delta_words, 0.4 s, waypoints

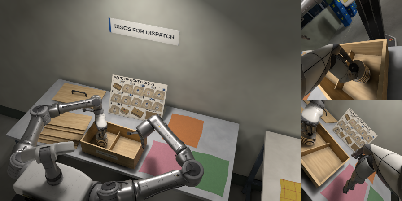R -21 1307 1074, 0 100 0, 3 0 100, 104, tips 9 -10 133, 25 112 135, 6 113 135, -11 113 131. L -300 1434 1208, 0 100 0, -39 0 92, 18, tips 15 -26 133, 17 -72 135, 7 -48 68, -11 -47 60. Base. Camera 1539, 1 68 73, 100 -2 0

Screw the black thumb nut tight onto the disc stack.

R right 0 tipaway 0m500500500 L away 1 cw 12 close 15t501471491i506535485m500500500r500500500 B500500500
